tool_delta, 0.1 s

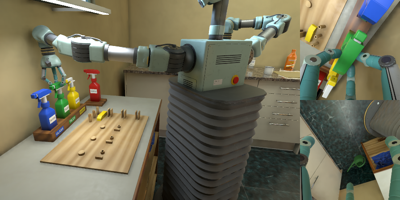R 522 182 1269, 0 100 0, -90 0 -44, 142, tips 0 -82 147, 71 41 147, -71 41 147. L -483 264 886, 9 100 -3, -61 4 -79, 28, tips 0 20 145, 25 -13 147, -17 -7 144. Base. Camera 494, 1 36 93, 100 -2 0

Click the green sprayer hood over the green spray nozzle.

R500500500500500500500 L500500498500500500503t500502499i502499499m498498500 B500500500
